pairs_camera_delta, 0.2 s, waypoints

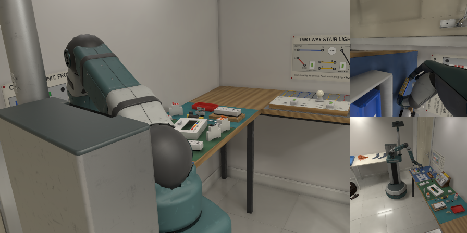R -329 241 1170, 21 44 87, -97 -1 24, 30, tips 15 15 124, 15 76 125, 6 44 63. Base. Camera 586, -6 -95 -31

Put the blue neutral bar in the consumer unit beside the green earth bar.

position x=+0 y=-4 z=+1 rotation rx=-16.4 ry=+12.1 rz=+11.6 grip=-15 thumb thumb_x=+1 thumb_y=+19 thumb_z=-3 index index_x=+2 index_y=-17 index_z=-4 middle middle_x=+0 middle_y=+1 middle_z=-1 | base forward=+0 left=+0 turn_left=+0.0
